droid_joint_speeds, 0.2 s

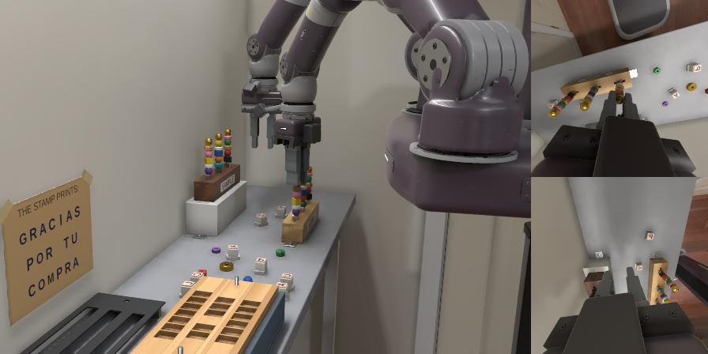R joints 34 36 23 81 0 41 55, 432 -443 161, -1 0 -100, -100 -2 1, 26. L joints -58 47 23 64 1 46 -152, 322 -235 130, -1 0 -100, 49 87 -1, 15. Torso joints 764. Base. Camera 171 989 424, 17 -96 -23, -98 -18 2

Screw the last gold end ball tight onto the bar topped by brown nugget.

[0.00, 0.00, 0.00, 0.00, 0.00, 0.00, 0.00, 0.72, -0.01, -0.01, 0.01, 0.01, -0.02, -0.02, 0.56, 0.88, 0.000, 0.000, 0.000, 0.00]
